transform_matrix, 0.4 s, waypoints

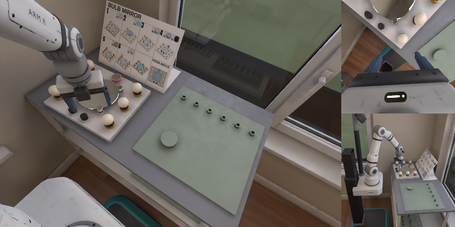R 362 260 205, 1 1 -100, 78 -62 0, 93. Base. Camera 205 -106 671, 50 26 -82, 56 -82 8
matrix: 0.620 0.785 0.005 0.362 0.785 -0.620 0.006 0.260 0.008 0.000 -1.000 0.205; gripper: 0.093
base: 0.000 0.000 0.000

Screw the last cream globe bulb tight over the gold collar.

matrix: 0.620 0.785 0.001 0.354 0.785 -0.620 0.004 0.259 0.004 -0.002 -1.000 0.219
